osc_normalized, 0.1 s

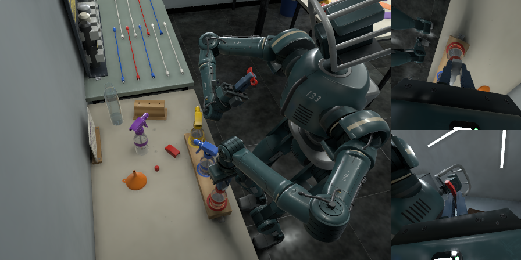R 259 -99 426, -55 11 83, 84 7 54, 6. L 416 149 187, 0 0 -100, 99 17 0, 20. Base. Camera 678 589 1087, -20 -60 -78, -96 27 4

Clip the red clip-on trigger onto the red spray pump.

[0.013, 0.004, 0.001, -0.008, 0.033, 0.028, 1.00, 0.000, 0.000, 0.000, 0.000, 0.000, 0.000, 0.99, 0.000, 0.000, 0.000]
